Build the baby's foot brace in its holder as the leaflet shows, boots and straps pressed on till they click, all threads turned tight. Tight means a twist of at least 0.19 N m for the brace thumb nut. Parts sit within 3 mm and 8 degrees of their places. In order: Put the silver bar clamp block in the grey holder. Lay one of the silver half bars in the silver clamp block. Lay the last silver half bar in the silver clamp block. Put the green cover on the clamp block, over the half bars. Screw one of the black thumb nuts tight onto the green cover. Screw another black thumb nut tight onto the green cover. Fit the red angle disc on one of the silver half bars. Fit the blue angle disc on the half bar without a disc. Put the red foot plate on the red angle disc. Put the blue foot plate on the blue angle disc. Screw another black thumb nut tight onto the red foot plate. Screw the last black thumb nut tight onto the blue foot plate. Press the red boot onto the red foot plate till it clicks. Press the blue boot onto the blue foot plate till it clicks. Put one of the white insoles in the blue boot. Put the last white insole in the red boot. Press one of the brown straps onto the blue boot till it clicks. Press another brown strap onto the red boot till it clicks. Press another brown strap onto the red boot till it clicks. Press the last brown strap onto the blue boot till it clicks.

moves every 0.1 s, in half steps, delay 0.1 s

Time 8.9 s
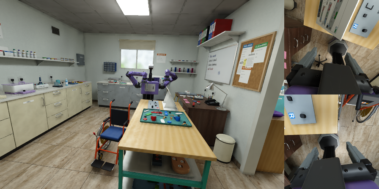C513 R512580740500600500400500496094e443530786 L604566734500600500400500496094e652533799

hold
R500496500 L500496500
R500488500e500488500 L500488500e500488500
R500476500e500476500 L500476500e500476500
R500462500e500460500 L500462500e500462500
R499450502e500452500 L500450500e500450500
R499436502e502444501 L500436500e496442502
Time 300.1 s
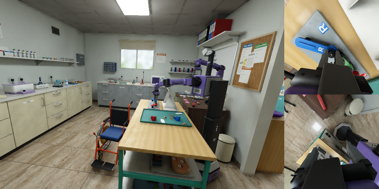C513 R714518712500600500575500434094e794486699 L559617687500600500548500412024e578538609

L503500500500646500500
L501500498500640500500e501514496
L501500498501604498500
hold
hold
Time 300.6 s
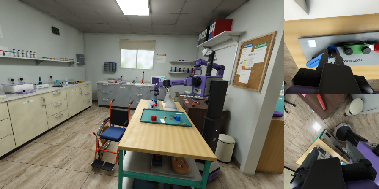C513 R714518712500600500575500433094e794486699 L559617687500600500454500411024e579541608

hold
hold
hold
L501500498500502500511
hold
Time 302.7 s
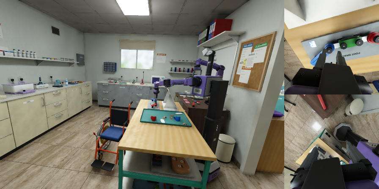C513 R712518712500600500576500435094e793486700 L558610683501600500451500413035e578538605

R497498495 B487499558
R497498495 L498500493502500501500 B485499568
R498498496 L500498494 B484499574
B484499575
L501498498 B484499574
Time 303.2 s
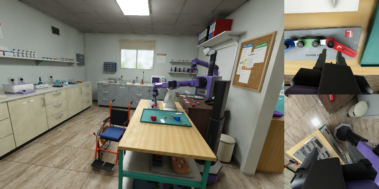C513 R692518703500600500589500454094e775486709 L549610639500600500471500404035e586538571

B485499568
B487499559
L502500501 B490499547
L500500506 B493500532
B497500516
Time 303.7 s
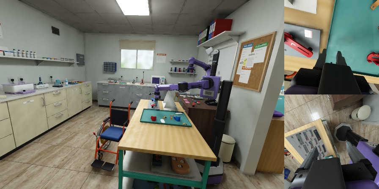C513 R677518691500600500597500474094e755486715 L550610598500600501493501400035e602538537

R502502507 L501500508
hold
hold
hold
hold
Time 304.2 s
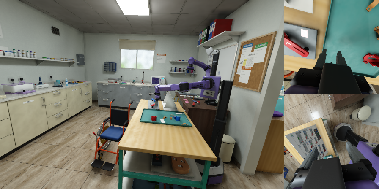C513 R676518691500600500597500476094e752486716 L550610596500600500494500400035e604538533

hold
R500500500
L499500502
hold
hold
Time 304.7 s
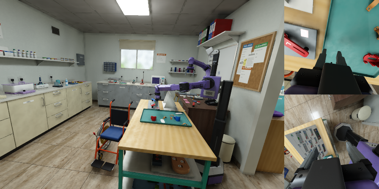C513 R676518691500600500597500476094e752486716 L550610596500600500494500400035e604538534

hold
L496500480500484500534
L490502457500466500500
L481504418500436500500
L476508387500412500500
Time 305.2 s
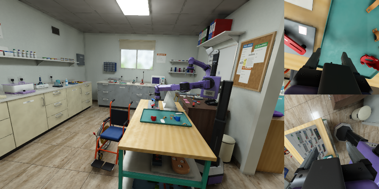C513 R676518691500600500597500476094e752486716 L549610593500600500504501400069e605538532

L470510360500392500500
L469508349501382498500
L466508344501376498500e532494441
L467506345501376498500e533500446
L467508345498378499500
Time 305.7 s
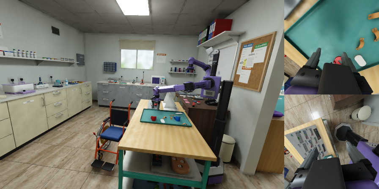C513 R676518690500600500597500476094e752486716 L543612565500600501571501429069e610536521

L469510355498386499500
L474514380500406500500
L482518413500430500500
L489514448500460500500
hold
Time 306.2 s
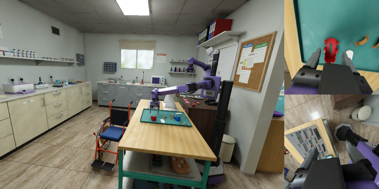C513 R676518690500600500597500476094e752486716 L538615540500600501600500492069e614536514

hold
L500500500499498502500
hold
hold
hold
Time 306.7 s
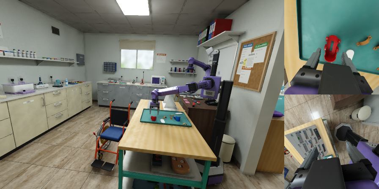C513 R676518690500600500597500476094e752486716 L537615539499600501600501495069e614536514

L498502499
L498508499
L498524499
L500540500
L500550500
L500552500
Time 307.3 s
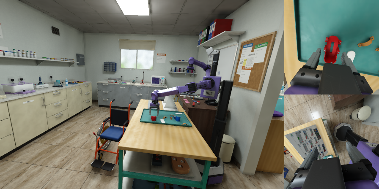C513 R676518690500600500597500476094e752486716 L537619539499600500600501495069e614537515

L500538500500500500500
hold
hold
hold
hold
L500500500500500500460
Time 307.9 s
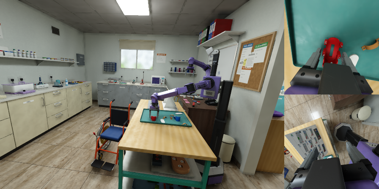C513 R676518690500600500597500476094e752486716 L537625539500600500600500494069e613539517

L500500500500500500460
L500500500500500500460
L500500500500500500490
L498490506500496500490
L494476516500488500490
L486462544500466500500
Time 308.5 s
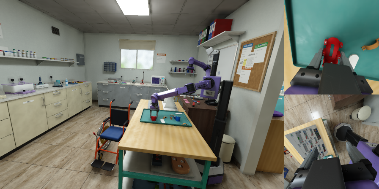C513 R676518690500600500597500476094e752486716 L537625539500600500600500495056e612539517

L475456581501436498500
L464458619501406498500e463500571
L460462642500388500500e450502594
L463468653498378499500e456502607
L471470657500374500500e457498611
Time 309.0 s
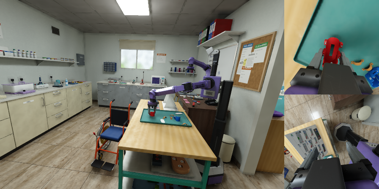C513 R676518690500600500597500476094e752486716 L532617555500600501593500538056e607538526

L482470656500374500500e470492609
L493470655500372500500e477488607
L507470654500372500500e483486599
L520472654500372500500e491482590
L534472653500372500500e495482580
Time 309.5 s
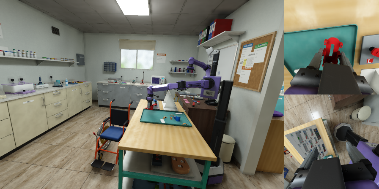C513 R676518690500600500597500476094e752486716 L529612585500600500532500595056e601536548

L545476653502372501500e496478575
L557482649502374501500e498480572
L563490644500378500500e505484571
L561494626501392498500
L551500600501414498500
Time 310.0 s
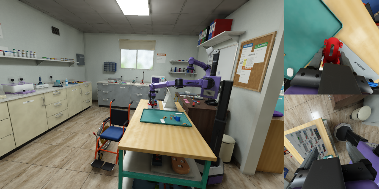C513 R676518690500600500597500476094e752486716 L537607615500600500449500586056e600533563

L535500567501440498500
L520500535
L508500515
hold
hold
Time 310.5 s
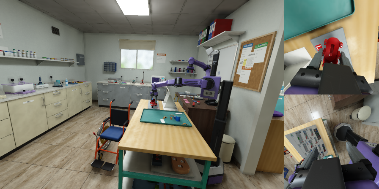C513 R676518691500600500597500476094e752487716 L544607629500600500419500558056e601531571

hold
L500510500499498502500
L500522500
L501532498
L501534498
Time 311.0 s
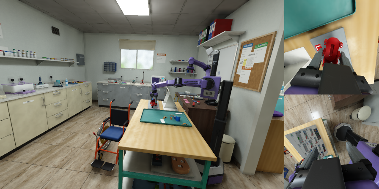C513 R676518690500600500597500476094e752487716 L544609629500600500418500557056e602532572

L500524500
hold
hold
hold
hold
L498504499
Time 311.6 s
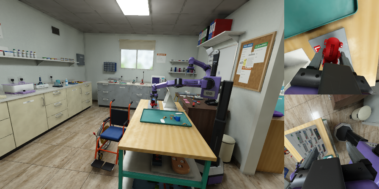C513 R676518690500600500597500476094e752487716 L544612629499600499418500557056e602534573

L498500499
hold
hold
L497500497
L497498497
L500498497
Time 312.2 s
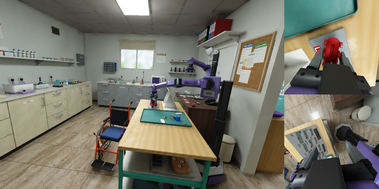C513 R676518690500600500597500476094e752487716 L544612629500600500418500557056e602534573

L503498497
hold
L503500500
L500500503
hold
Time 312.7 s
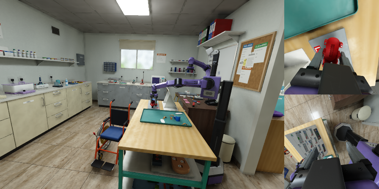C513 R676518690500600500597500476094e752487716 L544612629500600500418500557056e602533572

L497500503
hold
hold
L500500500
L501504498
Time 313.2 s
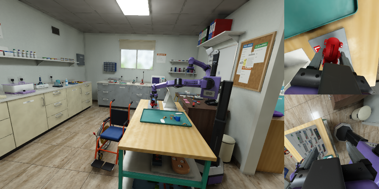C513 R676518690500600500597500476094e752487716 L544612629500600500418500557056e602534573

L501506498
hold
L500504500
hold
hold
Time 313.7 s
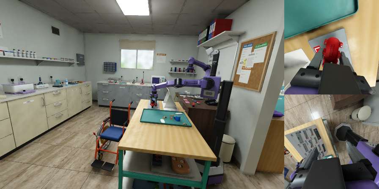C513 R676518690500600500597500476094e752487716 L544613629500600500418500557056e602534573

hold
L500510500
L500518500
L500524500
L500530500
hold
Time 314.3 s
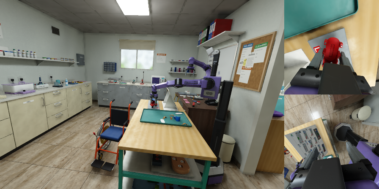C513 R677518690500600500597501476094e752487716 L544613629499600500418499557056e602534573

hold
hold
L498518499
L498506499
L498498499
L498490499
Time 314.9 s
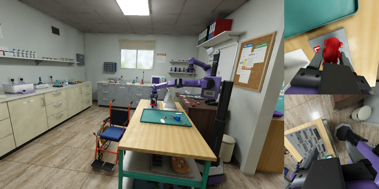C513 R676518690500600500597500476094e752487716 L544613629499600500418500557056e602534574

hold
hold
hold
hold
hold
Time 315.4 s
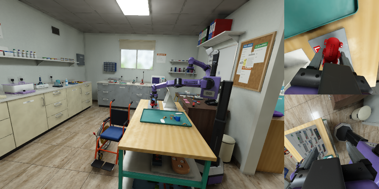C513 R676518691500600500597500476094e752487716 L544613629500600499418500557056e602533573

hold
L498500499
L500504500
hold
hold
hold
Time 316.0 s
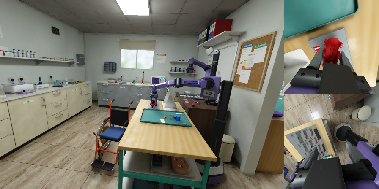C513 R676518690500600500597500476094e752487716 L544613629500600500418500557056e602534573

hold
L500500500500500500513
Le501508496
L500500500
hold
